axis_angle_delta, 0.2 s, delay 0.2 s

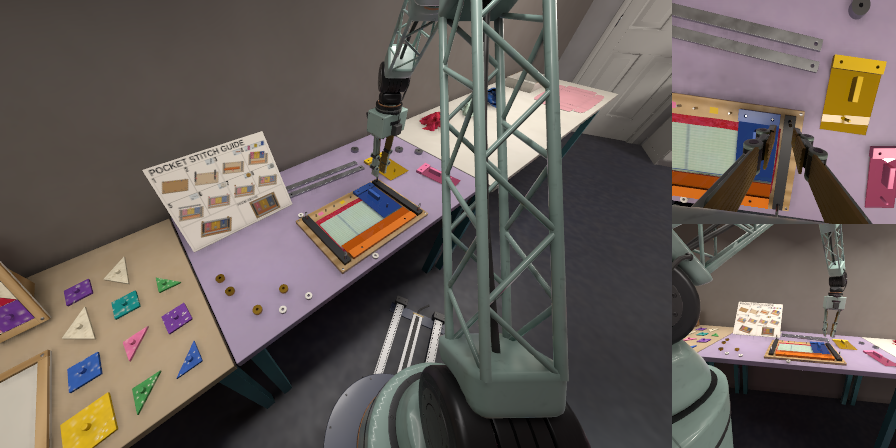R 847 -178 109, -2 1 -100, 42 -91 -1, 32. Base. Head -13 48. Camera 57 192 705, 66 -15 -74, -23 -97 0

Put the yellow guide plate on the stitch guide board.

position: 8.5 -4.8 -0.1; rotation: -0.21 -0.98 -0.03 0.9
base: 0.0 0.0 0.0
